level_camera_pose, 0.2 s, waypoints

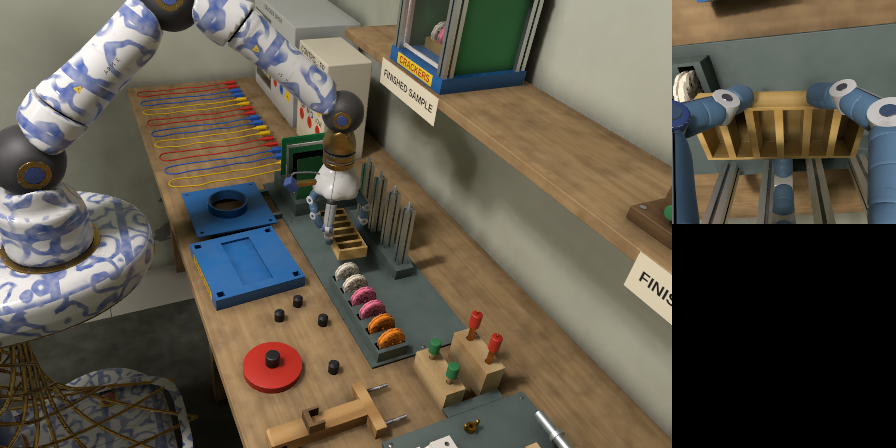R 42 663 897, 0 100 0, 21 0 98, 61, tips 0 -34 145, 28 11 144, -44 25 147. Base. Camera 737, 4 59 81, 100 -7 0
R511666474500600500521500598061t500500500i500500500m500500500 B500500500

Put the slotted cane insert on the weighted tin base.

R502661471499600500518500598045t500509497i486498496m526486493
